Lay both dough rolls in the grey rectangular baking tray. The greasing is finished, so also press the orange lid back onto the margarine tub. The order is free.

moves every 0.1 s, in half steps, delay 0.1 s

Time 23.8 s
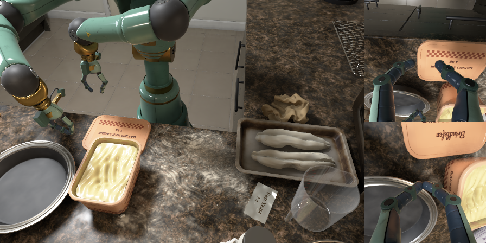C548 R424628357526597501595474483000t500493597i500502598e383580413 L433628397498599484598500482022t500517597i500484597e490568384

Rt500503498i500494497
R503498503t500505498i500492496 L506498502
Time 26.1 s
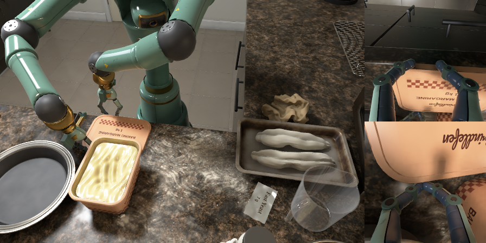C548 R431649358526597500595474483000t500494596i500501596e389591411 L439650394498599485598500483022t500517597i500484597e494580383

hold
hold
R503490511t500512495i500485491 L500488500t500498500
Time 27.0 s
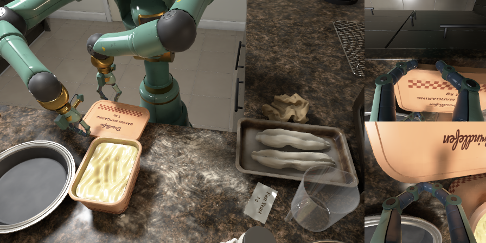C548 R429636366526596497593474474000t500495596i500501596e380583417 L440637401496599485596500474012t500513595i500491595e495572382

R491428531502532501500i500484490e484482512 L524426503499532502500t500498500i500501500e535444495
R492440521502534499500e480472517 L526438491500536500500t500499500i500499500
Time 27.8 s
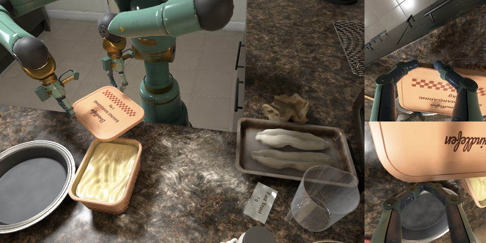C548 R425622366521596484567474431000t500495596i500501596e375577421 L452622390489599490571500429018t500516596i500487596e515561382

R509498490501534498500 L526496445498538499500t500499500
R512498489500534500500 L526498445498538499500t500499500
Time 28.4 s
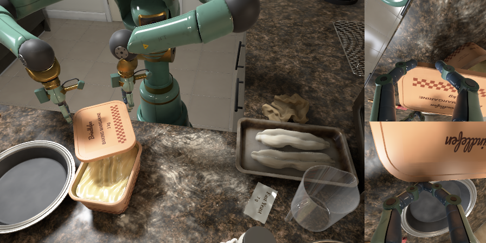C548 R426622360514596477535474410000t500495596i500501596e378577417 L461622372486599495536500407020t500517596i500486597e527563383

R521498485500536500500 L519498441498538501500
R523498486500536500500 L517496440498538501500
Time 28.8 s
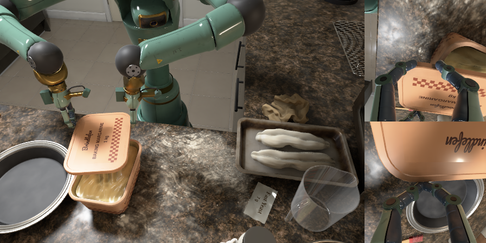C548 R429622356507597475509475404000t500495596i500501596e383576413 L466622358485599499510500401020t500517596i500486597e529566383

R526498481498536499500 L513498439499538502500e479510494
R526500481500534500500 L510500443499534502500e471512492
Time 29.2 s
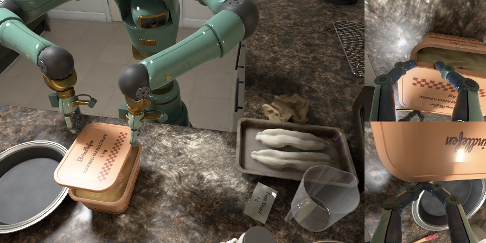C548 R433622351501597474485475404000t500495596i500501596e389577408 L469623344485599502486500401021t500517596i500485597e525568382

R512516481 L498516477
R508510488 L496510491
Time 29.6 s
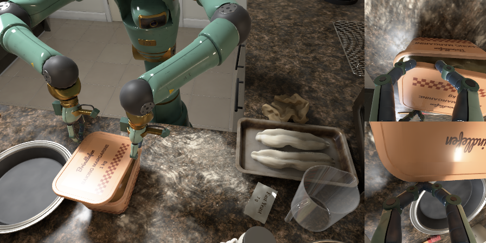C548 R434625348500596474483474405000t500495596i500501596e391578406 L470625340485599503483500401021t500517596i500485597e522570382

hold
R508500502502496499500 L497500512502498501500
R510500503505492497500 L499502516504494499500
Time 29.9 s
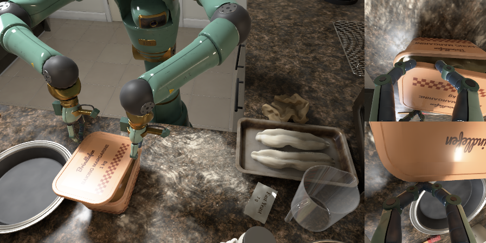C548 R434625348500597474483474405000t500495596i500501596e391578406 L470625340485599503484500401021t500517596i500485597e523570382

R512500503505490497500 L503502518506494500500
R512500503505490497500 L503502518506494502500
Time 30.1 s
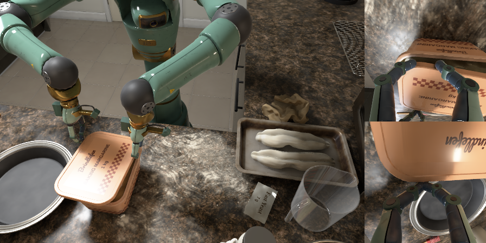C548 R435625348501597476486476404000t500495596i500501596e392578406 L471626342485599504487502401021t500517596i500485597e524571382

R512502503504490499500 L501502519506492502500
R512502503504490499500 L501500517504492499500
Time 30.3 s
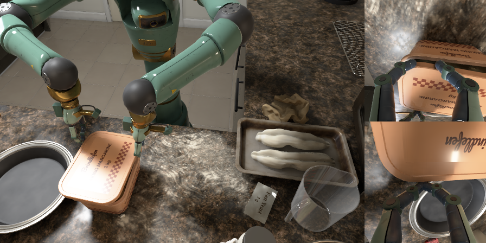C548 R435626349502598478489478403000t500495596i500501596e392578405 L472626343485599506490504401021t500517596i500485597e525571382

L499500512
hold
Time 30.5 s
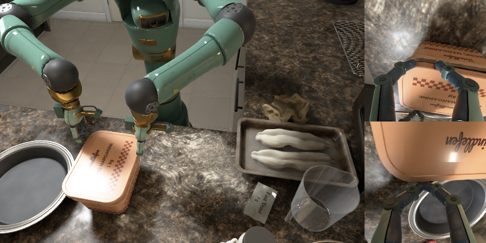C548 R436626349503598480492480402000t500495596i500501596e393579405 L472627344486599507493506400021t500517596i500485597e526571382

L494498507
hold
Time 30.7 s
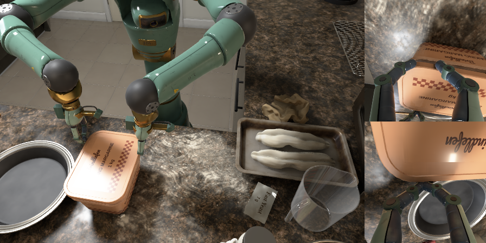C548 R436626349503598480492480402000t500495596i500501596e393579405 L472627344486599507493506400021t500517597i500485597e526571382

hold
R506498502501498498500 L494498505501502502500
R506500502
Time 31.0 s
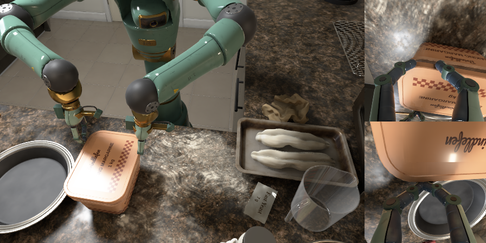C548 R436626349503598480493480402000t500495596i500501596e393579405 L472627344485599507493506400021t500517596i500485597e526571382

R506502502 L494500507502500501500
R506504502501500498500 L494504507
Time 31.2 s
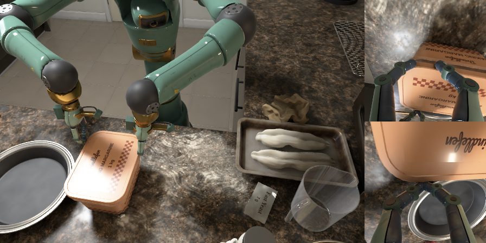C548 R436627349503598480493481402000t500495596i500501596e393579405 L472627344485599508494507400021t500517597i500485597e525571382

R506506502 L494506505
R508508502 L494508505
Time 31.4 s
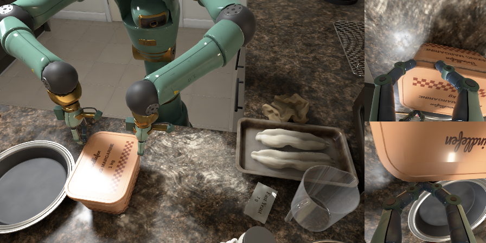C548 R436628349504598481492481402000t500495596i500501596e393579405 L472628344485599508494507400021t500517596i500485597e525572382

R505510504 L494510507
R503510503 L496510507
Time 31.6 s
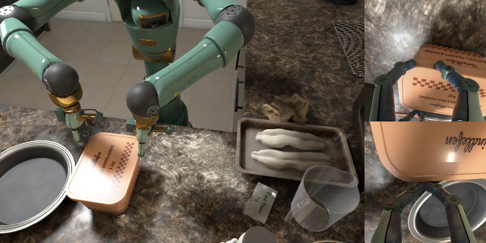C548 R436629349504598481492481402000t500495596i500501596e393580405 L472629345485599508494507400021t500517597i500485597e525572382

R496504505 L503506503
R488494505500498500500 L514498502t500499500
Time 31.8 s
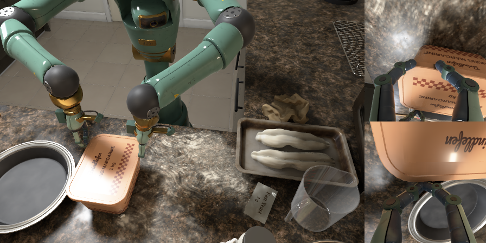C548 R436630349504598481493481402000t500495596i500501596e393581405 L473630344485599508494507400020t500517596i500485597e525573382

R489474503t500510495i500486492 L529480500t500504501i500495501
R503456497t500511494i500485491 L540464499t500504500i500496500
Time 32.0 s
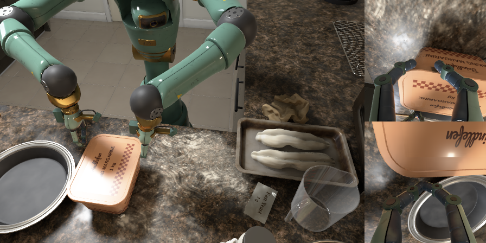C548 R434627349504598481493481402000t500495596i500501596e392579406 L475629344485599508493507400021t500517597i500484597e528572383

R526464481i500484490 L550456508t500517500i500483500
R549480462e562486466 L556456521t500526500i500472500e549472518
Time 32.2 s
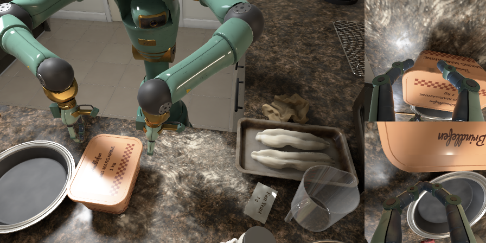C548 R437623347504598481493481402000t500495596i500501596e395578404 L481624345485599508493507400031t500522597i500480597e533570384

R560492451t500511494 L562458537t500527500i500471500
R563496449 L565460550
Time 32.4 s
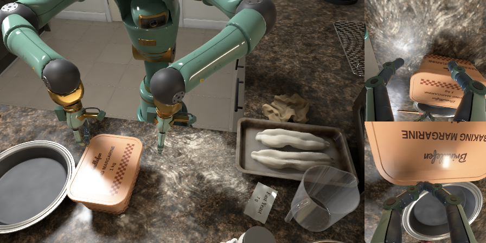C548 R443622341504598481493481402000t500495596i500501596e403576400 L488619348485599508493507400071t500541598i500460598e540566387

R553508459t500508497i500488494 L563462556t500508499
R537514471t500503498i500495497 L558466552
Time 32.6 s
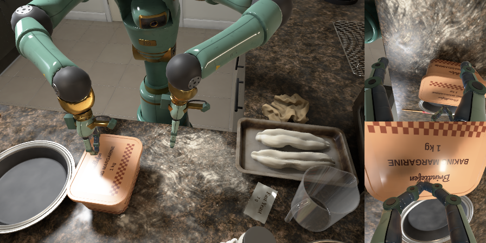C548 R450623336504598481493482402000t500495596i500501597e412577397 L495615354485599508493507400083t500549597i500451597e548565392

R517510486 L534478533
L509492513
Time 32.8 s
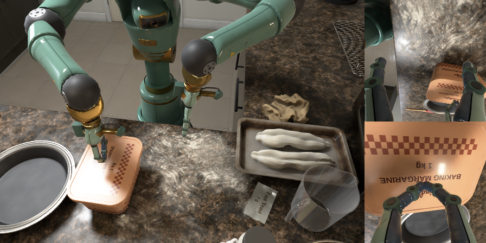C548 R452625334504598481493481402000t500494596i500502597e417578396 L500613358485599508493507400083t500549597i500451597e553564396

hold
hold
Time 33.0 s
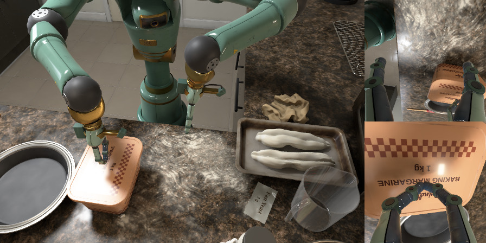C548 R452625333504598481493481402000t500494596i500502596e417578396 L499613358485599508493507400083t500550597i500451597e553564396

Rt500503498 L499498504
Ri500495497
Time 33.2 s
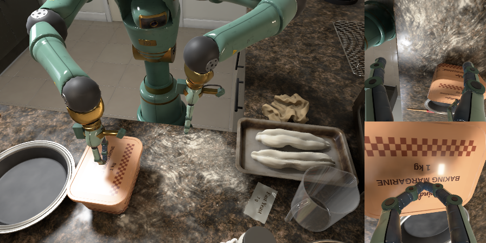C548 R452625333504598481493481402000t500494596i500502596e417578396 L500613358485599508493507401083t500550597i500451597e553564396

R498498506
R496498507
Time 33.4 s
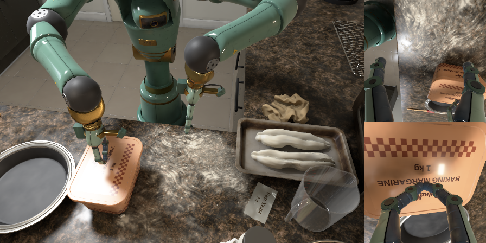C548 R452625334504598481493481402000t500494596i500502596e417578396 L500613358485599508493507401083t500550597i500451597e553564396

Ri500495498
hold
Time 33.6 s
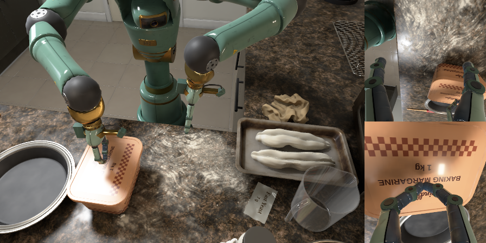C548 R452625334504598481493481402000t500494595i500502596e416578396 L500613358485599508493507401083t500550597i500451597e553564396

R499498504
hold
R499504504
R499518504
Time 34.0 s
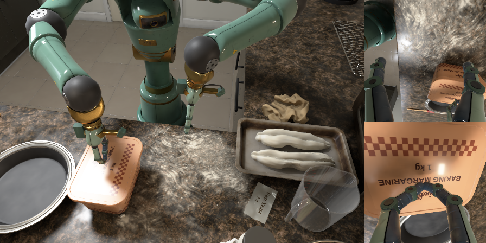C548 R452625334504598481493481402000t500494595i500502596e417578396 L500613358485599508493507401083t500550597i500451597e553564396

R499524504
R497520503
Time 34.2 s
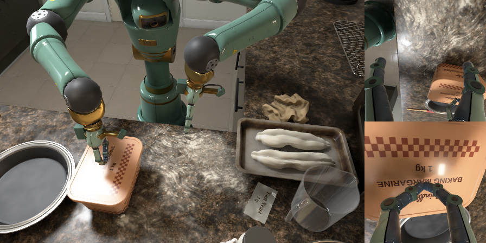C548 R452628334504598481493481402000t500494595i500502596e417580396 L500613358485599508493507401083t500550597i500451597e553564396

R496516505
R496520505t500506498i500489494
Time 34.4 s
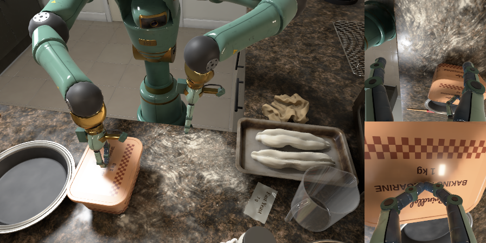C548 R452628334504598480493481402000t500495594i500502596e417580396 L500613358485599508493507400083t500550597i500451597e553564396

R497524503t500509496i500484491
hold
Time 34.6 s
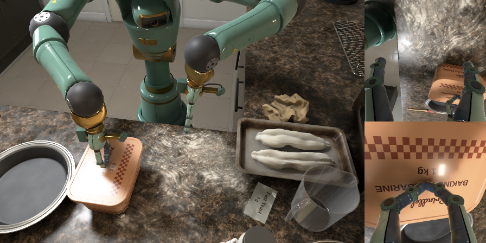C548 R452629334504598480493480402000t500496594i500503596e418581396 L500613358485599508493507401083t500550597i500451597e553564396

Rt500508497
hold
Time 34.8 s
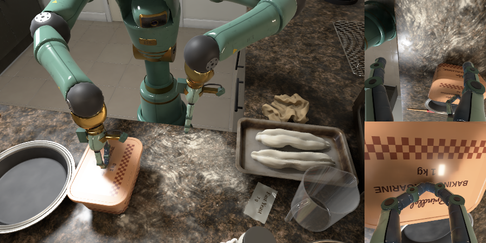C548 R452629334504598480493480402000t500497593i500503595e418581396 L500613358485599508493507401083t500550597i500451597e553564396

Rt500507497
Rt500508497i500483492
R497504503t500504500i500487496
R497474503t500485507i500509505
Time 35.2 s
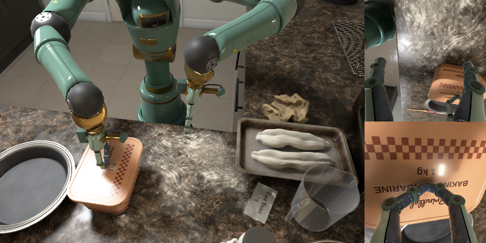C548 R452629334504598481493481402000t500497594i500503595e418581396 L500613358485599508493507401083t500550597i500451597e553564396

R493450510t500463505i500537504
R484438525t500458501i500546500e463466504
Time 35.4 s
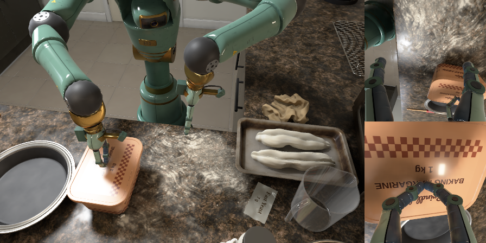C548 R451624334504598481493481402016t500483600i500511600e416578396 L500613357485598509493508401083t500550597i500451597e553564396

R469446543t500467496i500539497e440466512
R453458561t500484496e420476523
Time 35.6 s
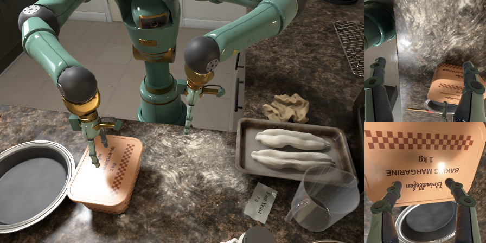C548 R448618338504598481493481402074t500456598i500541600e409574398 L500613358485599508493507400083t500550597i500451597e553564396

R446466570t500494498i500508497
R443468573
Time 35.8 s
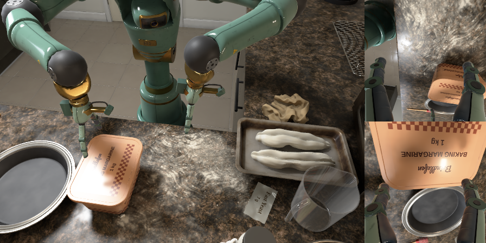C548 R443614346504598481493481402083t500451597i500548597e399572402 L499613358485599508493507401083t500550597i500451597e553564396

R443468573
R443470573
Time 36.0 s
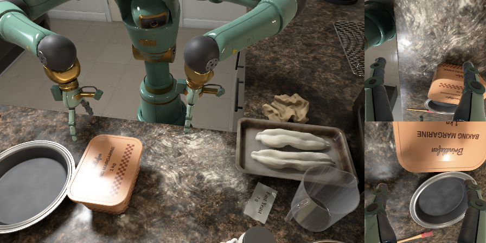C548 R436611353504598481493481402083t500450596i500549597e390571407 L499613358485599508493507401083t500550597i500451597e553564396

R459476557
R480488527
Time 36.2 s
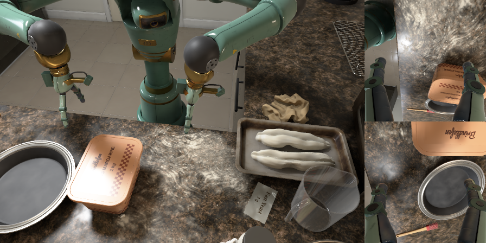C548 R431608360504598481493481402083t500450596i500549597e384570411 L499613358485599508493507401083t500550597i500451597e553564396

hold
hold
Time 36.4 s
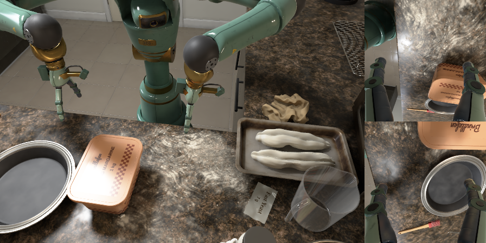C548 R431608361504598481493481402083t500450596i500549597e383570412 L499613358485599508493507401083t500550597i500451597e553564396

R501500502
hold
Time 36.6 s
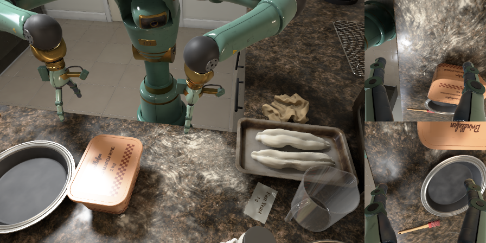C548 R431608360504598481493481402083t500450596i500549597e383570412 L499613358485599508493507401083t500550597i500451597e553564396

hold
R499500502
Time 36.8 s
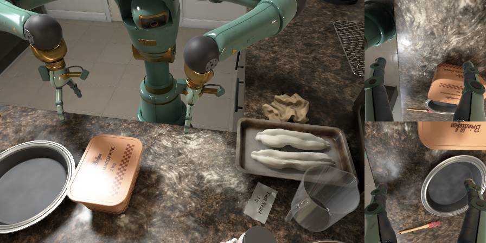C548 R431608361504598481493481402083t500450596i500549597e383570412 L499613358485599508493507401083t500550597i500451597e553564396

hold
hold
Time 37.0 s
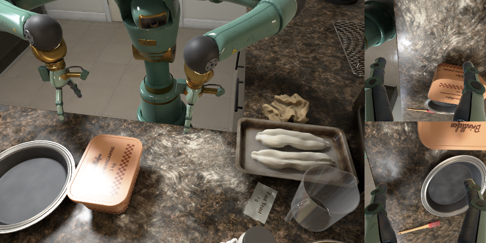C548 R431608360504598481493481402083t500450596i500549597e383570412 L499613358485599508493507401083t500550597i500451597e553564396

hold
hold
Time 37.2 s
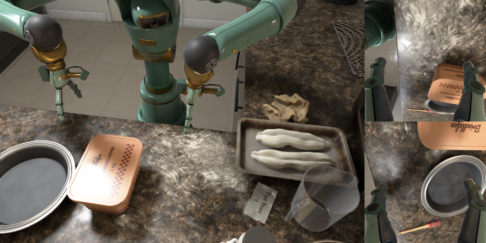C548 R431608360504598481493481402083t500450596i500549597e383570412 L499613358485599508493507401083t500550597i500451597e553564396

hold
hold
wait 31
done
